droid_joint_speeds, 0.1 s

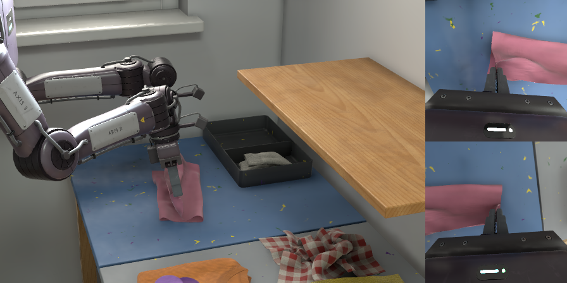R joints 22 -2 -47 75 -29 -93 76, 456 34 70, 17 -20 -97, -5 -98 19, 2. L joints -2 0 3 97 0 -90 -5, 463 248 69, 9 0 -100, -3 -100 0, 2. Torso joints 844. Base. Camera 299 -1371 845, 15 90 -42, 99 -16 1

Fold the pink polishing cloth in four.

[-0.07, 0.26, -0.15, 0.52, 0.00, 0.06, 0.10, 0.95, -0.21, 0.04, -0.07, 0.35, 0.04, 0.15, 0.08, 1.00, 0.002, 0.000, 0.000, 0.00]
